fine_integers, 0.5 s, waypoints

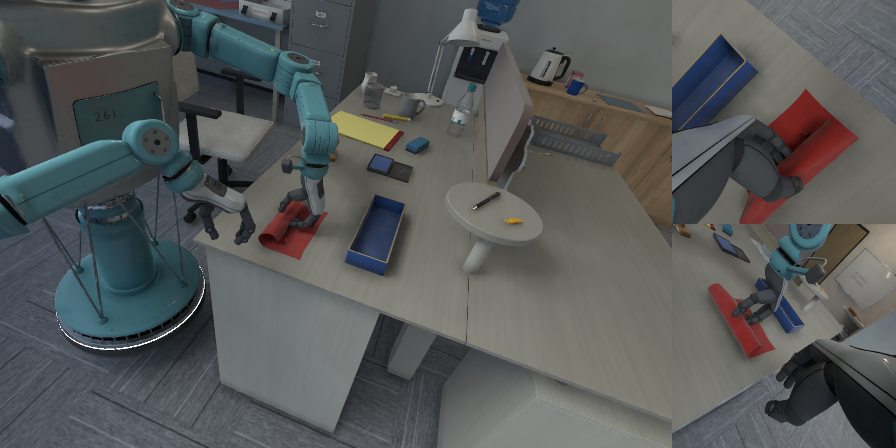R 517 -82 88, -1 0 -100, 85 53 -1, 30, tips 15 24 125, 21 70 126, 4 70 125. L 547 107 31, -63 -10 -77, -76 -12 64, 31, tips 15 -24 124, 21 -69 125, 4 -70 125. Base. Camera 879 -477 561, -26 74 -62, 88 45 16
51744,-8170,8807,-15245,-27394,61,3035,1471,2427,12454,2081,6963,12560,388,6961,12542,54688,10727,3091,19376,-16561,-5988,3070,1513,-2390,12439,2130,-6894,12509,410,-7027,12499,0,0,0

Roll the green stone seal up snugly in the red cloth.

51752,-8160,8822,-15248,-27398,64,3059,1468,2439,12454,2096,7040,12516,398,7023,12571,54969,10764,3862,22025,-18873,-2794,4485,1508,-1685,12388,2133,-7650,12504,432,-7664,12509,7,10,2
